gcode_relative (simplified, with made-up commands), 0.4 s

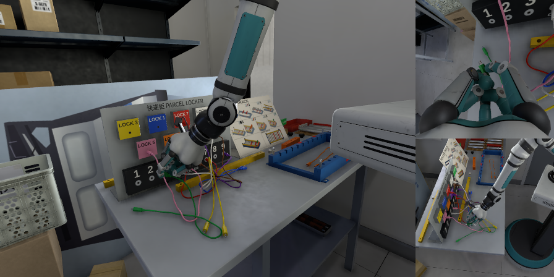R 458 492 135, 37 61 -70, -41 -57 -71, 25, tips 0 16 122, 11 -1 145, -15 -21 75, 12 -15 97, -13 -2 146. Base. Camera -130 504 386, 94 -23 -27, -26 -96 -7

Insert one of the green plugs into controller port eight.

G91 G1 X-4.7 Y-68.8 Z26.6 A0.0 B3.4 C-4.9 S31.6
